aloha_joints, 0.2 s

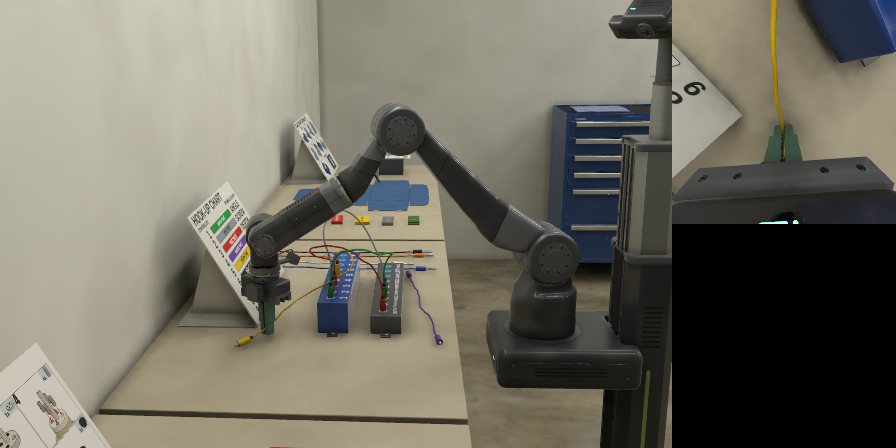R joints -11 56 65 0 60 135, 676 52 821, 0 0 -100, -83 55 0, 3. Torso joints 406. Base. Camera 369 1689 1487, 9 -96 -25, -100 -8 -2
[-0.192, 0.972, 1.127, -0.004, 1.041, 2.350, 0.02, 0.406, 0.000, 0.000, 0.000]

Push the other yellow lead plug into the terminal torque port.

[-0.234, 0.995, 1.088, 0.007, 1.058, 2.239, 0.00, 0.406, 0.000, 0.000, 0.000]
